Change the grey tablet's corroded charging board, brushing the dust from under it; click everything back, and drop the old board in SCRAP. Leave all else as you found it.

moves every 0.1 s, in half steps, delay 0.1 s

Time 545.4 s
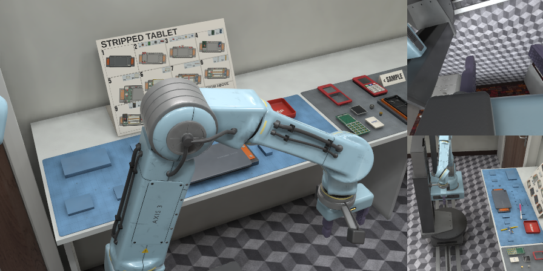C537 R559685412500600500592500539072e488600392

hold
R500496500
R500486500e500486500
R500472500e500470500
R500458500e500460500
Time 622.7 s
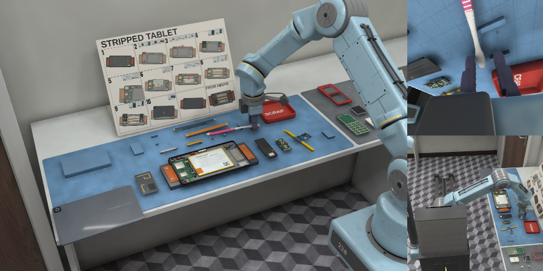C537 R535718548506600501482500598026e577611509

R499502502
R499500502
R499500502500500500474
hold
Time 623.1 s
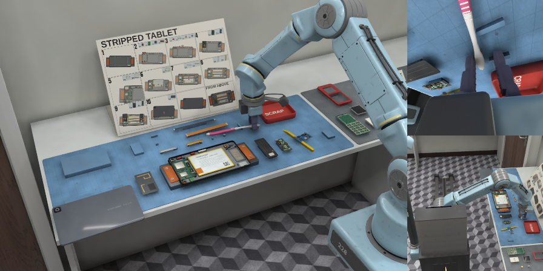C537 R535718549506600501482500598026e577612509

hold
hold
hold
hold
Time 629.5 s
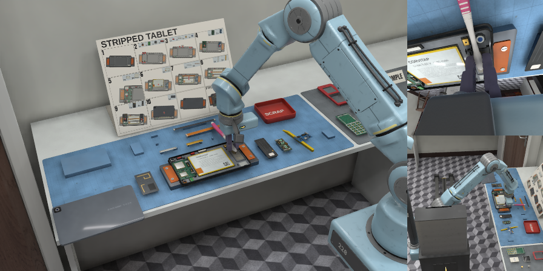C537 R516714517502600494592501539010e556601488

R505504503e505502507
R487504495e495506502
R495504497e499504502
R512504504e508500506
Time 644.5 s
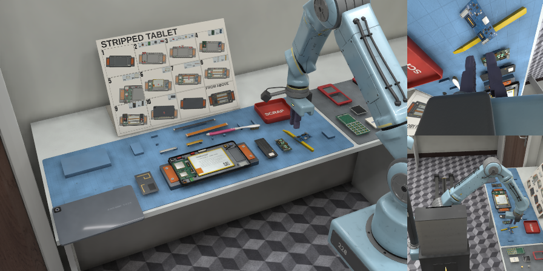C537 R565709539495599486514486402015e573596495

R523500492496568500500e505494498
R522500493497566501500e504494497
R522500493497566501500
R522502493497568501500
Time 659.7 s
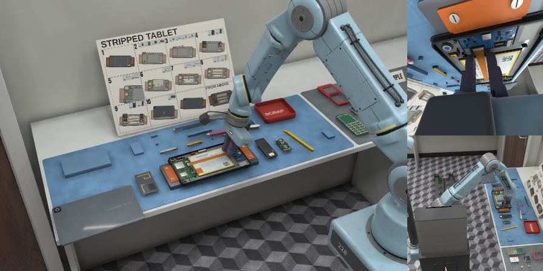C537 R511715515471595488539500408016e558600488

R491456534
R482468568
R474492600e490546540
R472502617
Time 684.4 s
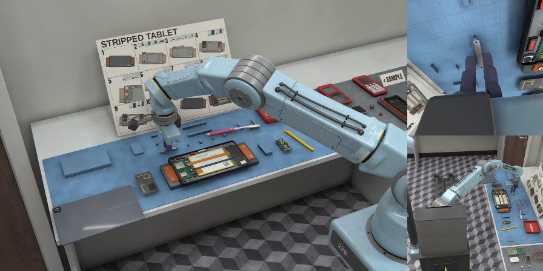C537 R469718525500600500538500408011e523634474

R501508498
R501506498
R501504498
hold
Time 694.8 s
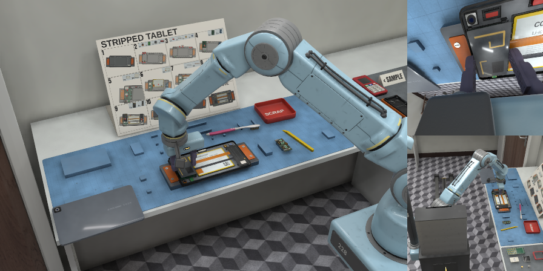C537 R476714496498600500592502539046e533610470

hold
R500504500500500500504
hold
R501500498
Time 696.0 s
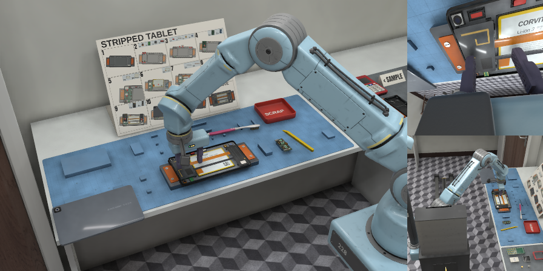C537 R481713498499600500592501538050e536608471

R513500505
hold
R500498500
hold
hold
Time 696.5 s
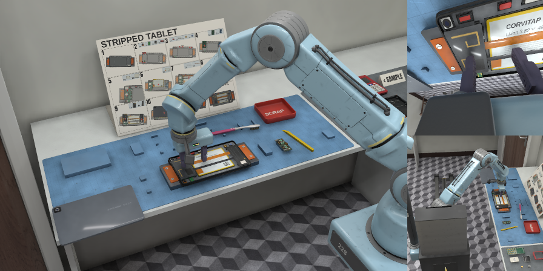C537 R483713498500600500592500538050e537607471

hold
R497506501
R497512501
R500516500
R500516500
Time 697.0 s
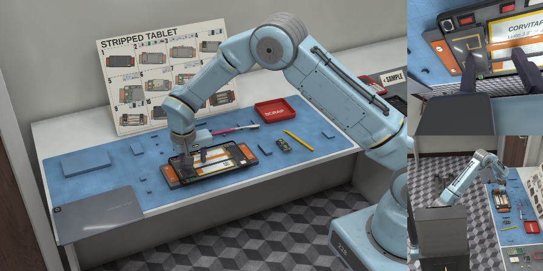C537 R483714498500600500592500538050e536608472

R500518500
R500524500
hold
R500524500
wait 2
R501502498
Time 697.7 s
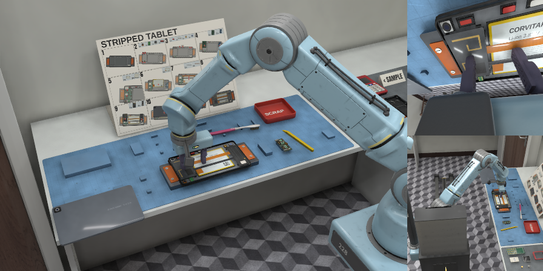C537 R483715498499600500592501538050e536609472

R500476496501498498468
R499440477504494497500
R495420454509486496500
R475442437518468491500
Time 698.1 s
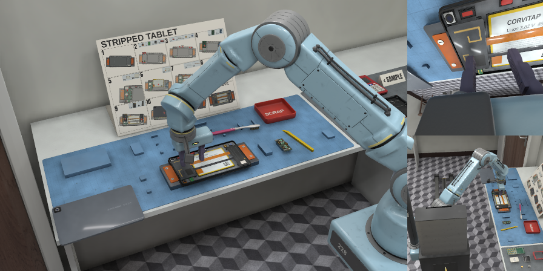C537 R482706495500600502591499541032e538601465

R454470428529454488500
R442490426533448486500
R441496428533446486500
R442502431534446486500e463522417
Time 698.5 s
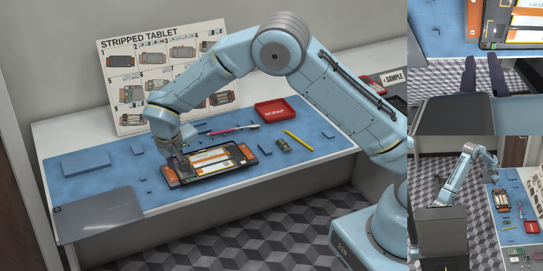C537 R473700479505597524571480568018e531602445

R441502428534446486500e467526417
R440502430532446487500
R440502430532446487500
R442502431534446486500
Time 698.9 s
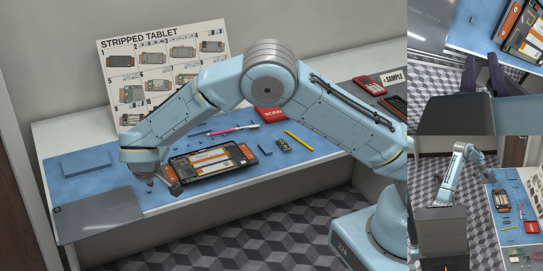C537 R462701466500589545541458581018e525606432

R442502431534448486500
R441502428533446486500
R442504431533448488500
R448512441540454492500
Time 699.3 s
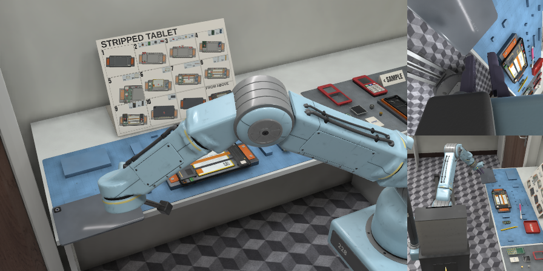C537 R447701448484574565497433574018e521617410

R455526452545462497500
R472538472546476504500
R484540492542488511500
R494526499525496509500
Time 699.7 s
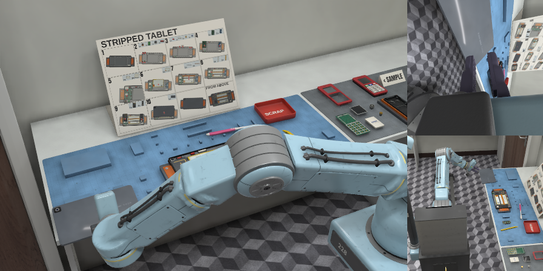C537 R439707439467549580482413546018e519633393

R499512502
hold
hold
hold
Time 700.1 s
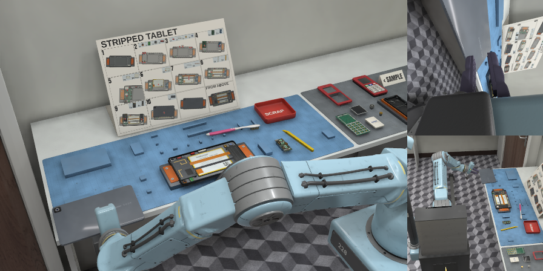C537 R439710440465543583484410539018e518636391

hold
R497510501517500507500
R494520503535500514500
R492528502547500518500
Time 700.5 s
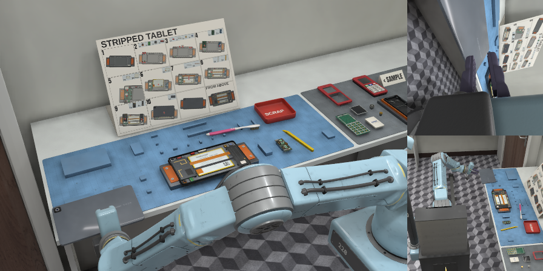C537 R438712440463530588488405528018e518644386

R490526506551498520500
R489536508546498520500
R489544512539498516500
R490540519522500509500
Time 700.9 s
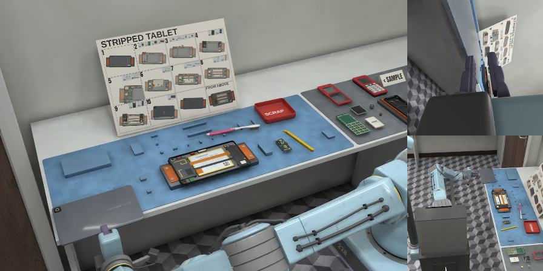C537 R436719442461494592502400495018e518672382

R490528524
R491510525
R493500521
R493494512
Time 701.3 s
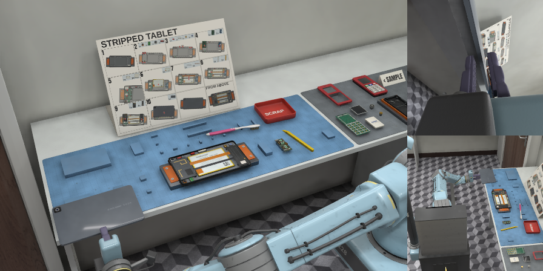C537 R434723447461491592504400492018e517678387

R497492505500500500482
R499494502
hold
hold
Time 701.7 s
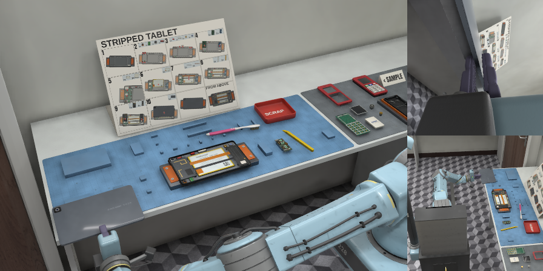C537 R433722448461491592504400491005e516677387

hold
hold
hold
hold
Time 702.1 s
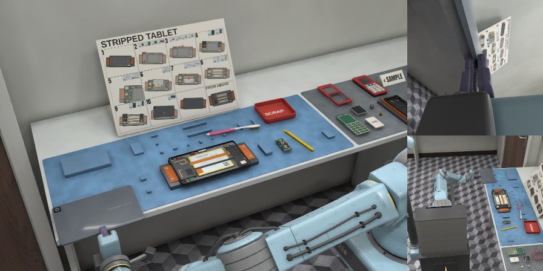C537 R433721448461490592504400491004e516678387

R500494500
R500482500e497474501
R500456500495500497500e498440495
R504434505489500494500
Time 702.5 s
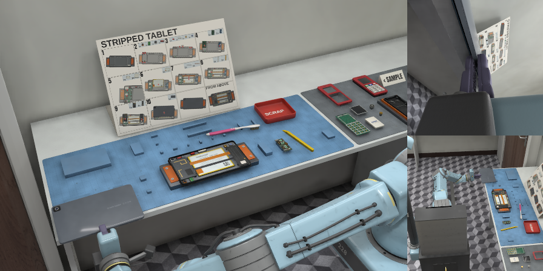C537 R433717448461492592503400493004e516671387

R524428515487500495500
R549438531488502496500
R571462545493502496500
R586484552496502498500
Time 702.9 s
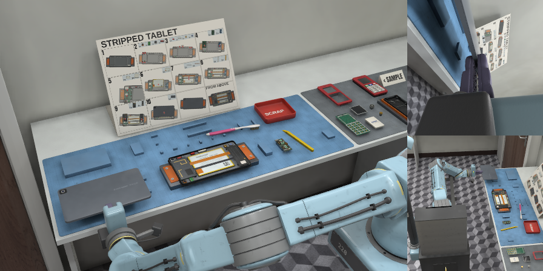C537 R443704454461501592500400501004e519650382

R588496556496500498500
R588496556496500500500
R590496557
R592496558496502498500
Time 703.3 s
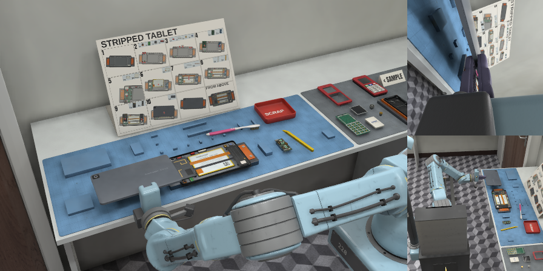C537 R460703465461504592499400504004e521644380

R589496554
R591494555496502498500
R590496557
R591496559496500498500
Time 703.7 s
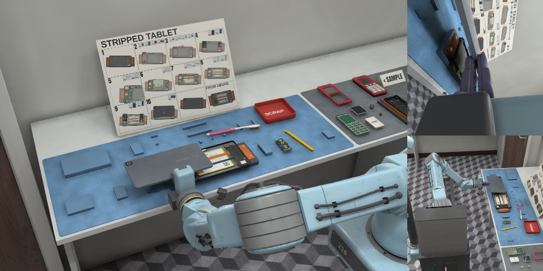C537 R482703479462507592498400506004e522640381

R590496557
R586496555496500500500
R575502546
R560508536498502499500
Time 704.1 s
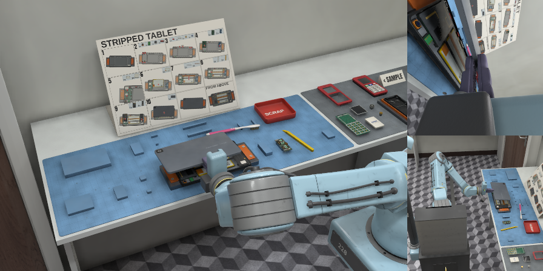C537 R501702491461510592497400509004e519638389

R534510520
hold
hold
R498500499
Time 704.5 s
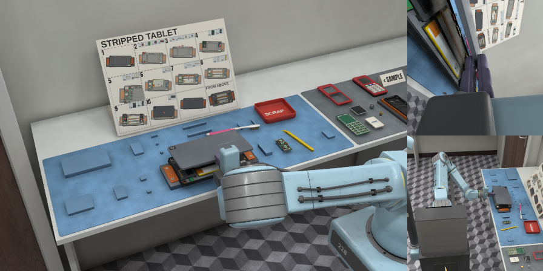C537 R505703494462510592497401510004e517639391

hold
hold
R499514502
R498528504
R500534504
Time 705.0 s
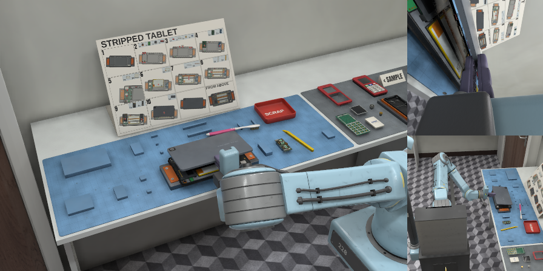C537 R505707494462510592497401509004e516642392

R500532504
R498524504
R500518500498498499500
R503510495e500510496
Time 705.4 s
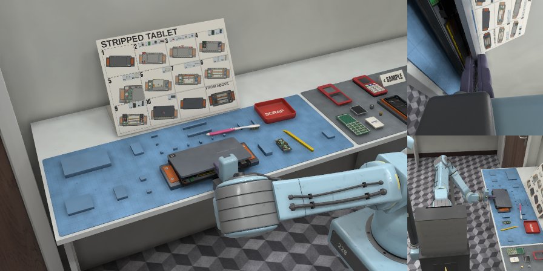C537 R505712494462510592497401510004e515647393

R504504493e502502492
Re502496492
hold
hold
